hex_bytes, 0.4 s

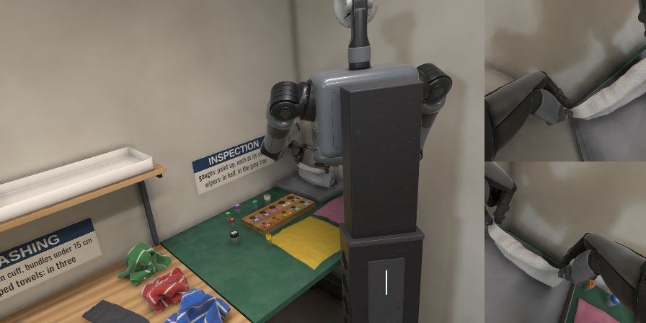R 332 661 1556, -7 97 22, 71 -11 70, 0, tips 16 38 124, 24 53 125, 6 45 63, -14 43 56. L 219 657 1716, 0 98 18, -78 11 -61, 0, tips 15 -33 124, 24 -48 124, 6 -44 68, -13 -42 61. Base. Camera 770, -4 34 94, 99 13 0

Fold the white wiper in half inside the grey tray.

7EA6D48FA83F7F380EFFF8008008008008008008008008008008008008258F78FA7D5809804FFF800800800800800800800800800800800800800800800
